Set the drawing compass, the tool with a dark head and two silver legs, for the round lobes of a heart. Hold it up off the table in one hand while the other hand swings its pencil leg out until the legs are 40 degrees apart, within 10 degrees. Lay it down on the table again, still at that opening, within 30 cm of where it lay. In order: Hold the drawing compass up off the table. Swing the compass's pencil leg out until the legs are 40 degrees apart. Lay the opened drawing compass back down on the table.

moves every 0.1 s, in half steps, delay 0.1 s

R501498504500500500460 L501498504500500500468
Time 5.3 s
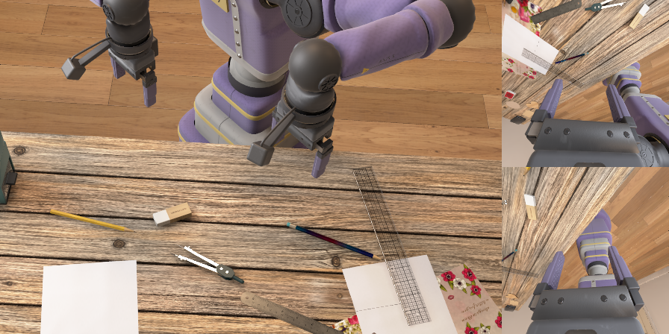C555 R469740453500600500432500573068e437698499 L531718407500600500431500573068e577677439

R503500504497500496460 L496504499500494500500
R509500502492502489460 L486512491500484500500
R513500502485502485500 L474520485500474500500
R516500501482502479472 L469528480498466500500
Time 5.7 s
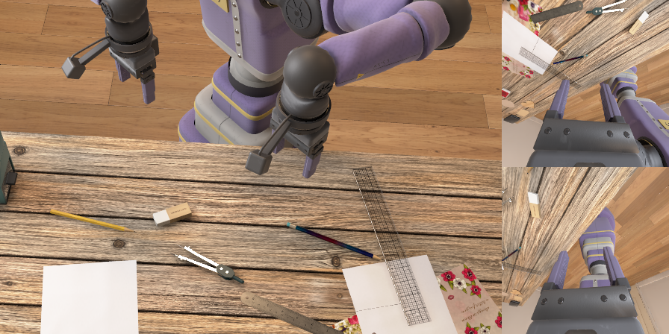C555 R470740453505600496432506573047e436699500 L529720405500600500426500567041e575677438

R518500500481502477500 L467534476498462500500
R520500500479502476500 L469536476500462500500
R520500500479502476500 L471538479500462500500
R521500502481504475500 L472542481498462502500
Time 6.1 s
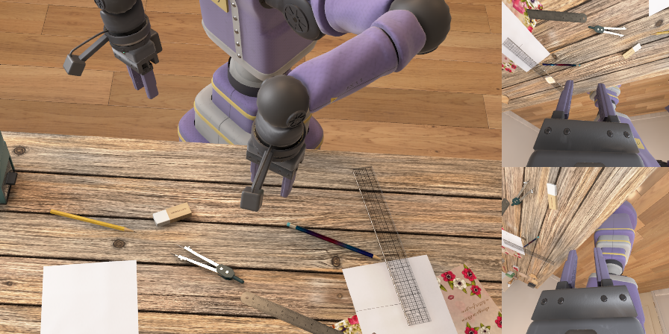C555 R474740452522596481437529572026e432703505 L522728399501600501410500544036e567674433

R521500502481504475500 L474544483498462502500
R519498502479502476500 L476546484498460500500
R518498500479502476500 L479548486498460500500
R518498500481502475500 L481548487498462500500
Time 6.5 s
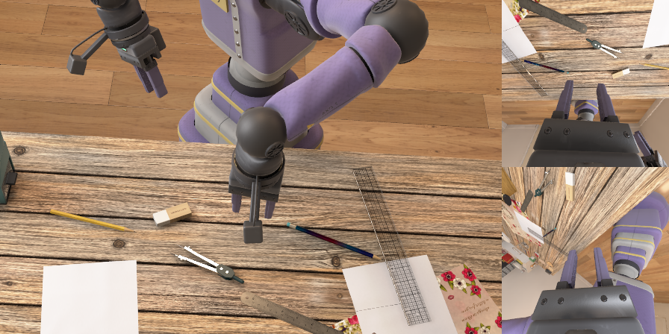C555 R478740452538586466446551567026e429710512 L516738395501600500401501515036e560675429

R521498502481502475500 L484550489498462500500
R521498502481502475500 L486552491500460502500
R519498502481502475500 L488552492500460502500
R519496502481500475500 L491552494498462500500
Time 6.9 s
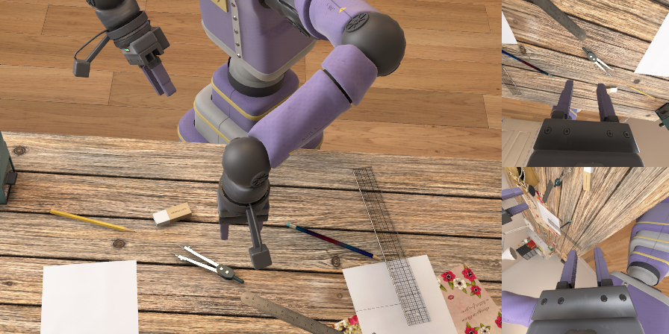C555 R483740451552572454458569559026e428717518 L512750392500600501401500486036e553678425

R519496502481500475500 L491552498498462500500
R517496503481502475500 L494552499498462500500
R517496503480502473500 L496554499500462500500e474532483
R519496502480502473500 L496554501500462500500
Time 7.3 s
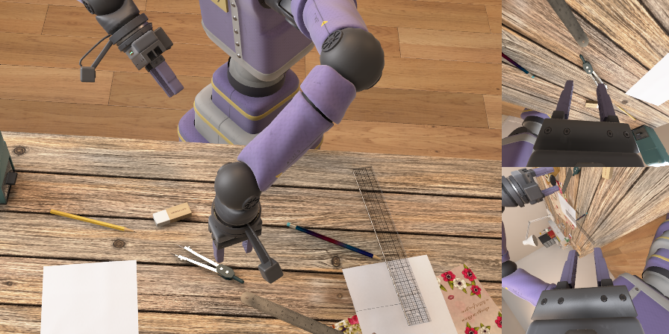C555 R486739451563553444473583548026e428725524 L510762390501600500409501458036e546682422

R517496503483502479500 L498546500498466500500
R511496504487500484500 L500534502498476500500
R507498503492500489500 L501520504500486502500
L501506504500494502500
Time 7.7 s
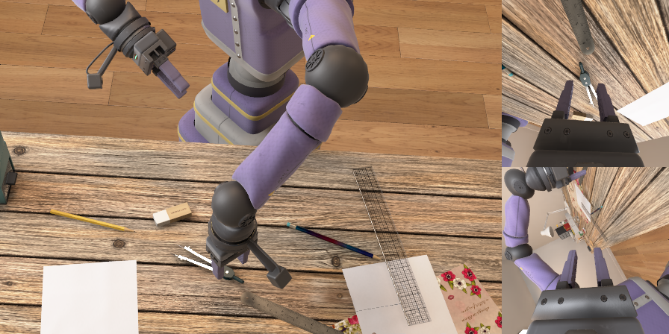C555 R489739451570536438487592538026e430732529 L510772390500600500422500438036e542688419

hold
hold
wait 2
R503498505 L501496506
L501494506
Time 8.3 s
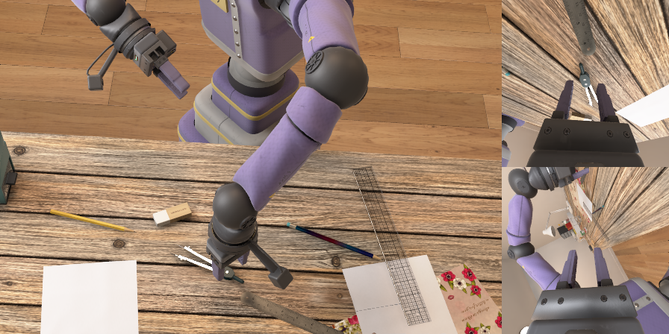C555 R489739451570535438487592538026e430733529 L510772390500600500422500437036e542688419

R503498505
hold
L501498504
hold
L501506504
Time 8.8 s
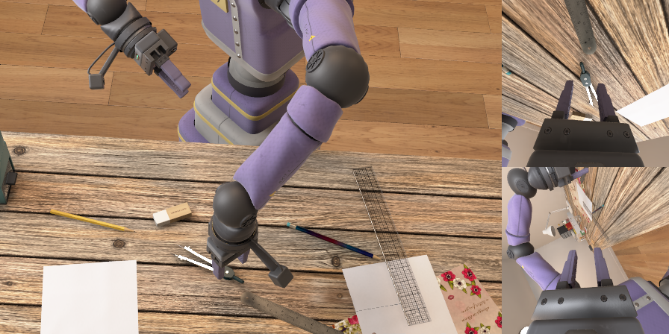C555 R490739451570535438487592538026e430733529 L510772390500600500422500437036e542687419

L500520502498500498500
L500528502
L500528502
L500522502
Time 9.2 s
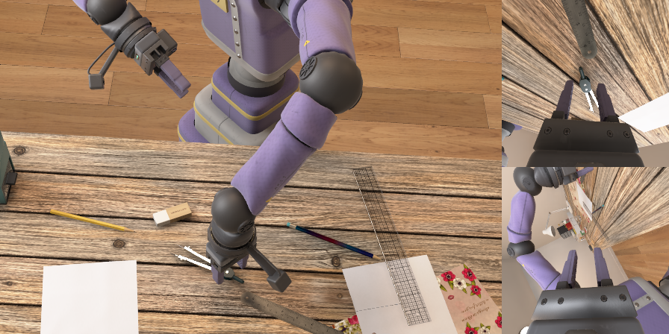C555 R490739451570536438487592538026e430733529 L510777390501600500422500437036e540690418

L500516502
L501508504
L501502504
hold
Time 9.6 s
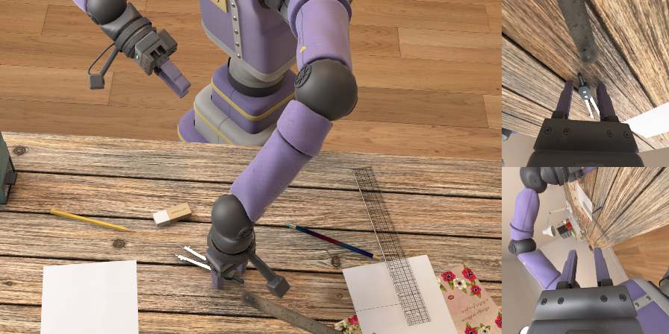C555 R490739451570536438487592538026e430733529 L510780390501600500422500437036e539692417

hold
L501498504500500500464
hold
hold
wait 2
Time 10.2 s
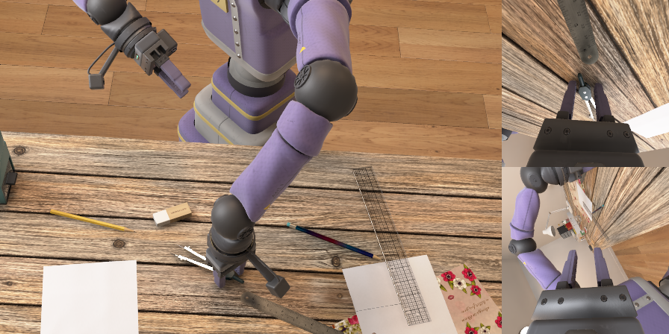C555 R490739451570536438487592538026e430733529 L510780390501600500422500437020e539693417

hold
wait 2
R503498504498502500500 L500464510502504502500
R505496505498504502500e498492498 L500434520507512505500
R508498509498506502500 L502426538513520505500
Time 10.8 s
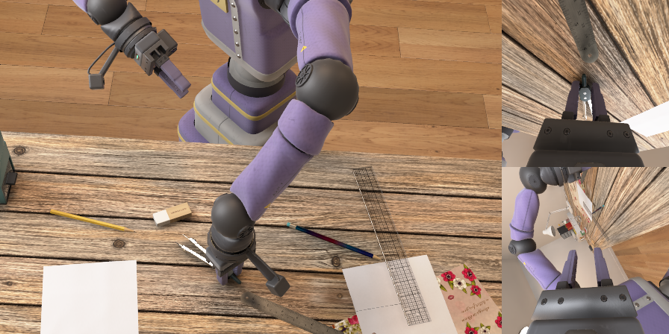C555 R490739451570535437487592538026e430733529 L509778390500600500421500438018e540691418

R510500510498508502500 L501430555518526507500
R508498509498508502500 L499438567520528510500
R508496509497508505500 L499446576520528510500
R510498508497508505500 L498454580521528512500
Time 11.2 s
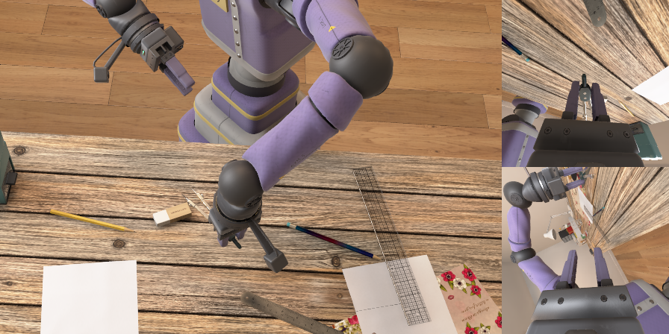C555 R491738453565536433487592537026e430732530 L509763401495599512412501453018e551684421

R508498509498508502500 L499460586521528512500
R508498509498508502500 L499466588519528514500
R508498509496508503500 L499472586517528515500e528502509
R507496507498508502500 L500478571515524513500e520504506
